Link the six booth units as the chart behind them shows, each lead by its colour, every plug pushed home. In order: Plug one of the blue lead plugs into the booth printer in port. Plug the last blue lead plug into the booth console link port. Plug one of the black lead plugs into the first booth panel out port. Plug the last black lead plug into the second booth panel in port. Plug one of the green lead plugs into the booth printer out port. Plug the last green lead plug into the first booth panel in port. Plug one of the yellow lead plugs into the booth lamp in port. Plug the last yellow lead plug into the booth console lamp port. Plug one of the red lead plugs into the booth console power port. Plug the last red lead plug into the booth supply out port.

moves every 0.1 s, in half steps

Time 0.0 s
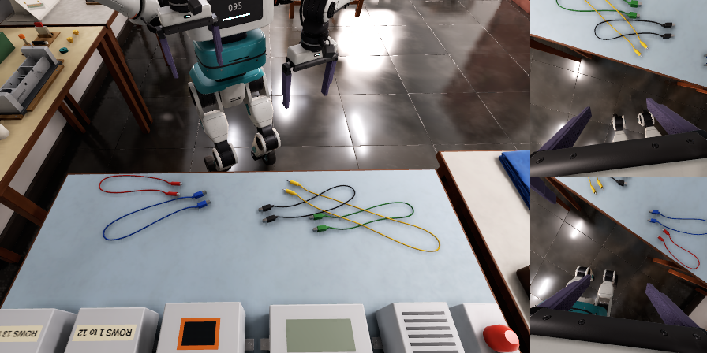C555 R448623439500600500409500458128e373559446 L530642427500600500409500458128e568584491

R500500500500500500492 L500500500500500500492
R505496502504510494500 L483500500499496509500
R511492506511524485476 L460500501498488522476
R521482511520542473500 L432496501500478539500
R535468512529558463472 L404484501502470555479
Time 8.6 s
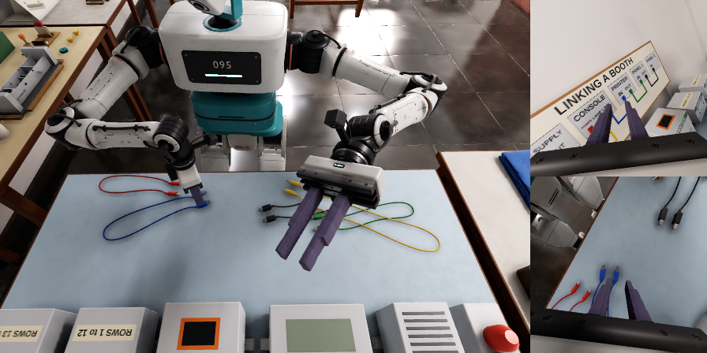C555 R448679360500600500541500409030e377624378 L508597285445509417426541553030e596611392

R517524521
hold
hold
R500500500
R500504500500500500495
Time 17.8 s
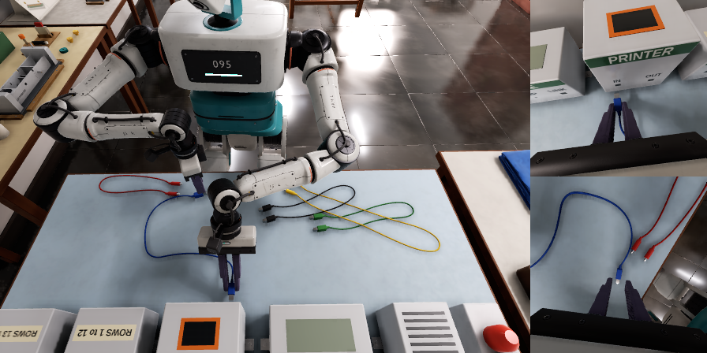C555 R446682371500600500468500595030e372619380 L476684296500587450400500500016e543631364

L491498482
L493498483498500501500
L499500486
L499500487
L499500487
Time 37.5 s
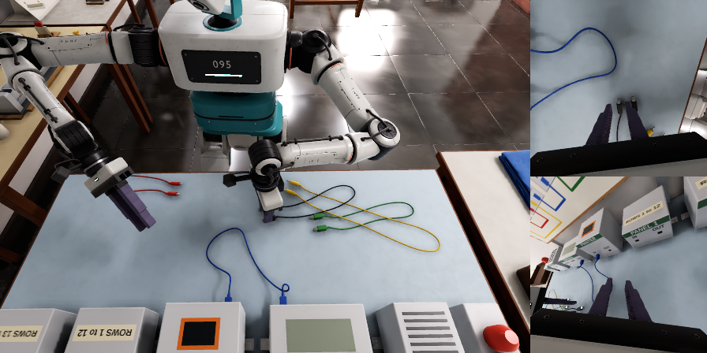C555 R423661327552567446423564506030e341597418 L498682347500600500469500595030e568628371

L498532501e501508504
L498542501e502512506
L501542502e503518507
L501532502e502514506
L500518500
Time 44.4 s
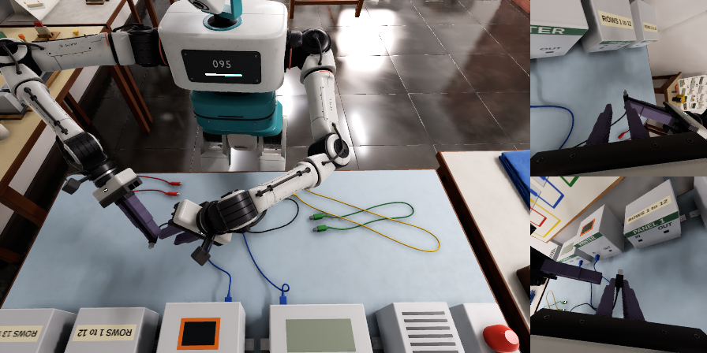C555 R427666323552566446423564504016e343597411 L441661322433573511428432513030e539633364

R472514483502498521500 L612522566490540452500
R450524470501496536500e516490475 L611530570487542449500
R430532459503496551500e524486463 L611532570482544449500e538468498
R419538452504496559500e536478449 L613532570477544451500e544472502
R415540447503496563500e544478442 L612532568476542454500e545480506
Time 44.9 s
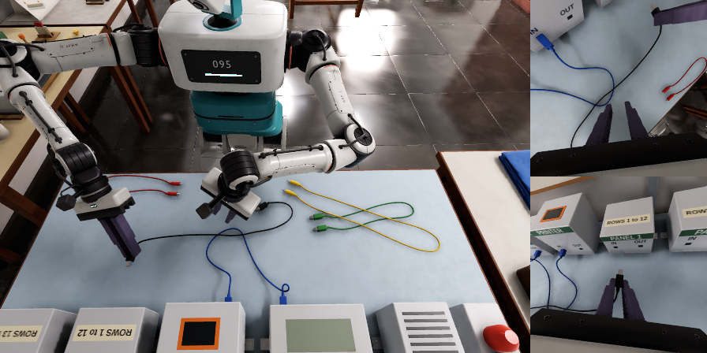C555 R410674313521583449403526501016e349593403 L472669342478597512419475553030e551625364

R426538443500496556500e544500442 L605536564476538460500e549482511
R447538437500498539500e543514445 L597542561479532467500e560478515
R470534439500500522500 L582548552485522478500e555490519
R489528444499500509500 L559548537e550510523
R499520460 L533536524501504497500
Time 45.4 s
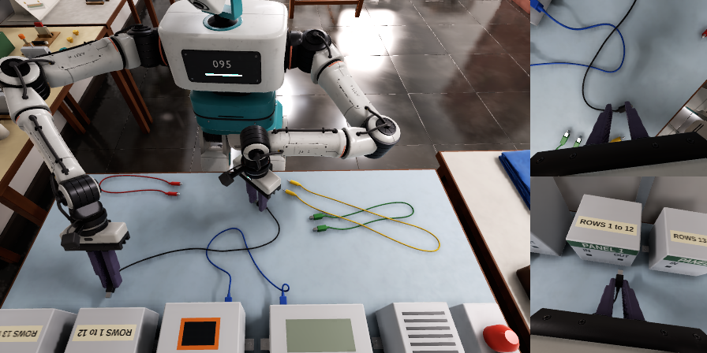C555 R400683297500587450400500500016e361596389 L493681355499600499429500570030e566623369

L513516510
hold
R500500500 L500500500
hold
hold
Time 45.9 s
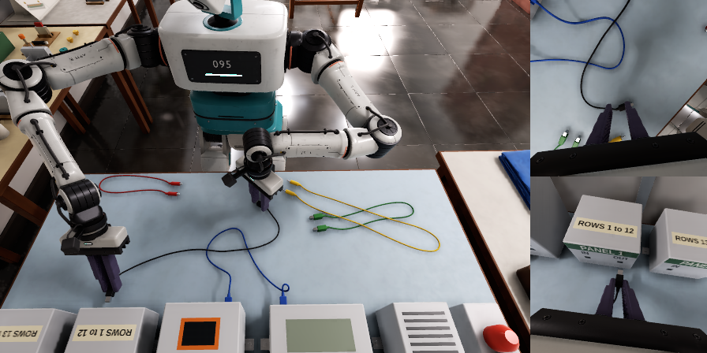C555 R400683295500586450400500500016e362597388 L494682355500600500429500571030e568624370

R503500492
R507500484
R505500481
R502500482
R501500487
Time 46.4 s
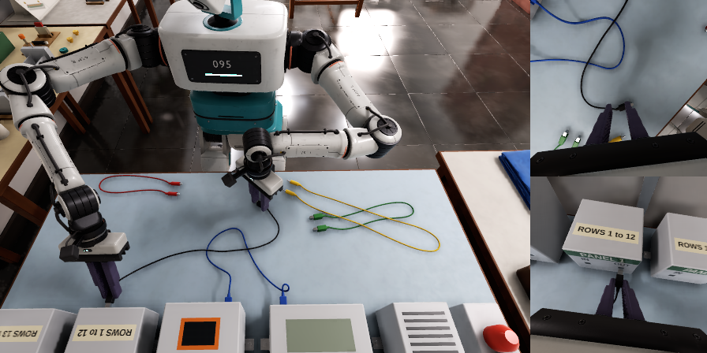C555 R401683291500587450400500500016e364598385 L494682355500600500429500571030e568624370

R499500487
R501500485
R499500481
R499500477
R501500474
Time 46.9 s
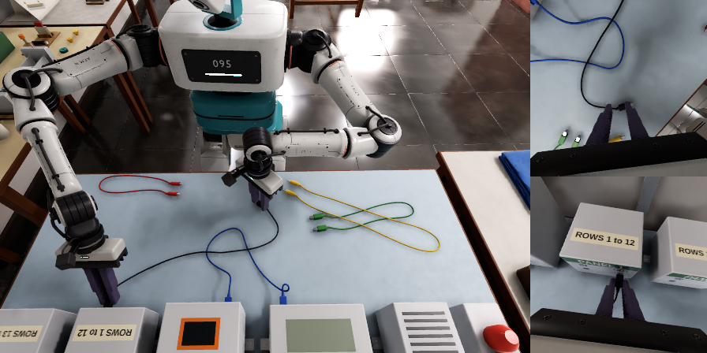C555 R401683288500587451400500500016e367599383 L494682356500600500429500571030e567624370

R499500477
R501500485
hold
hold
R500500496
R501500504
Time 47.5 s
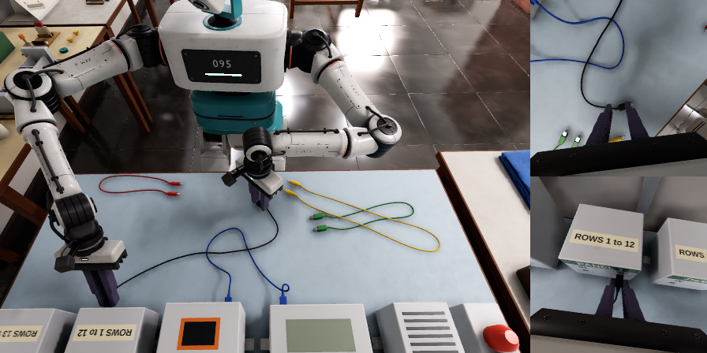C555 R401683287500587451400500500016e367600383 L494682356500600500429500571030e568624370

R501500504
R501500504
hold
hold
R501500504500500500514
hold
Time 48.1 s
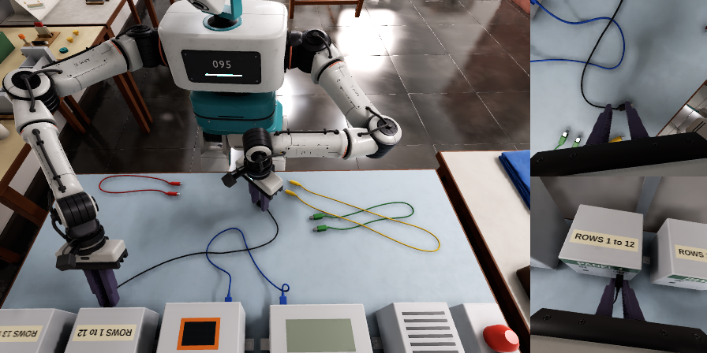C555 R401683287500586449400500500016e367599383 L494682355500600500429500571030e568624370

hold
hold
hold
hold
hold
hold
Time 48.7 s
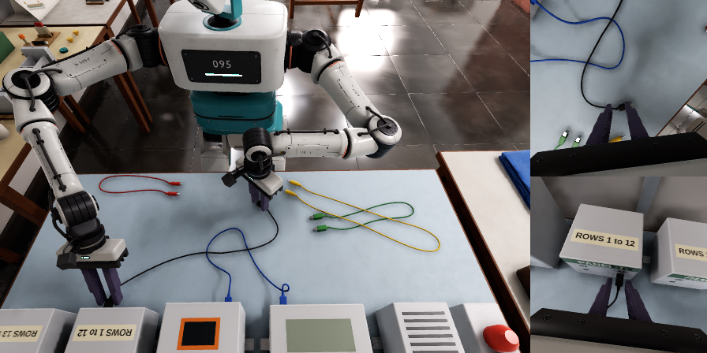C555 R401683288500586450400500500030e367599383 L494682355500600500429500571030e568624370

R499488509 L499500503500508500500
R500464522e486474514 L498500505500524500500
R509444539501500497500e475460529 L497500508500542500500
R525434563501502491500e463460542 L495500510500558500500
R543440582502504482500e454470552 L494500513500568500500
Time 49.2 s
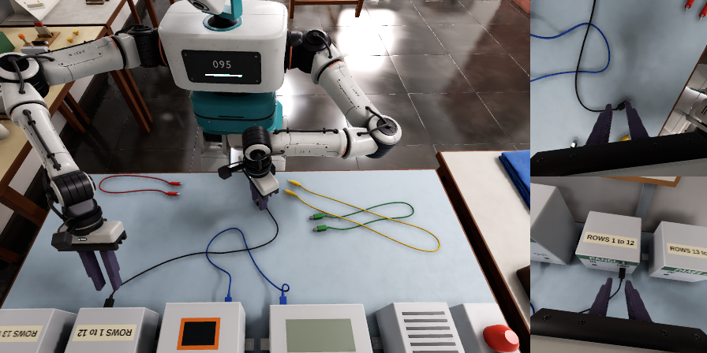C555 R404672297503586449400503500030e361592390 L494682357500600500454500589030e567623369

R559454591501504474500e456482552 L494500513500572500500
R569464593500506472500e458492551 L494500513500572500500
R571466595499506470500e461498549 L494500513500570500500
R563470585501504474500e467502543 L496500512500570500500
R550478567500504478500e481502529 L496500512500570500500
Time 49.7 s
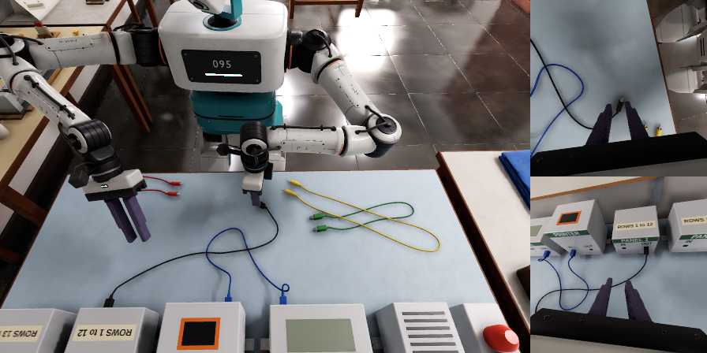C555 R421661322521583448404528505030e350590403 L492682361500600500521500598030e567622369

R531488542501502487500 L495500510500562500500
R514494518502500493500 L497500508500550500500
L498500505500532500500
L499500503500514500500
hold
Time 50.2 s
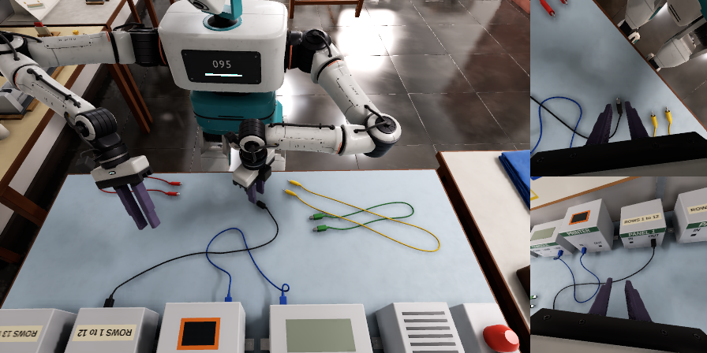C555 R425660327526581448406534507030e348590406 L491682363500600500558500582030e566621368

hold
L498520501500498500495
L499540503
L501544502
L500538500
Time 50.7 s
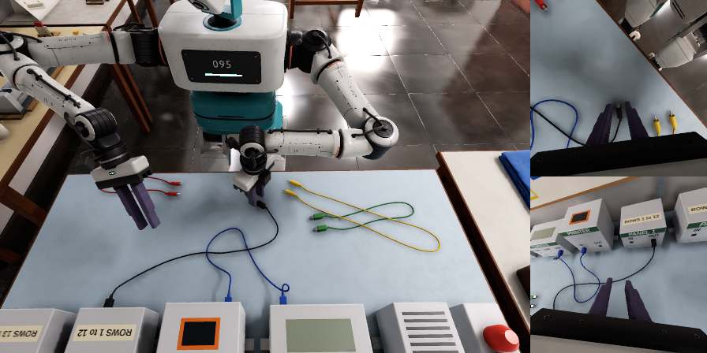C555 R425660327526581448406534506030e348590406 L491689363500600500557500582030e566625369

L500526500
L500512500
L500504500
hold
hold
L500500500500500500475
